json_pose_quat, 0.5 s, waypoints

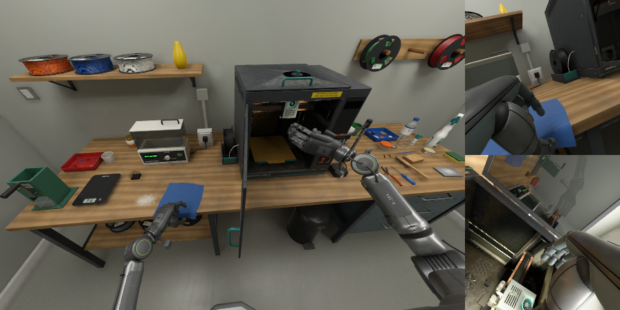R 701 -372 390, 100 1 7, -1 100 0, 93, tips 18 0 148, 25 111 149, 5 111 149, -14 111 145, -33 112 128. L 573 192 36, 46 -42 -78, -85 5 -52, 27, tips 18 -25 148, 18 -87 149, 8 -52 89, -11 -47 79, -26 -46 71. Camera 138 -10 769, 75 -7 -65, -9 -100 0
{"right": {"position": [0.701, -0.372, 0.390], "rotation": [0.731, -0.004, 0.682, 0.002], "gripper": 0.093, "thumb": [0.018, 0.000, 0.148], "index": [0.025, 0.111, 0.149], "middle": [0.005, 0.111, 0.149], "ring": [-0.014, 0.111, 0.145], "little": [-0.033, 0.112, 0.128]}, "left": {"position": [0.573, 0.192, 0.036], "rotation": [0.042, -0.607, 0.724, -0.325], "gripper": 0.027, "thumb": [0.018, -0.025, 0.148], "index": [0.018, -0.087, 0.149], "middle": [0.008, -0.052, 0.089], "ring": [-0.011, -0.047, 0.079], "little": [-0.026, -0.046, 0.071]}}

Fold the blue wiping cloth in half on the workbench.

{"right": {"ring": [-0.014, 0.112, 0.145], "little": [-0.032, 0.112, 0.128]}, "left": {"position": [0.545, 0.193, 0.012], "rotation": [0.169, -0.446, 0.695, -0.538], "gripper": 0.026, "middle": [0.008, -0.052, 0.088], "ring": [-0.012, -0.047, 0.079], "little": [-0.025, -0.046, 0.071]}}
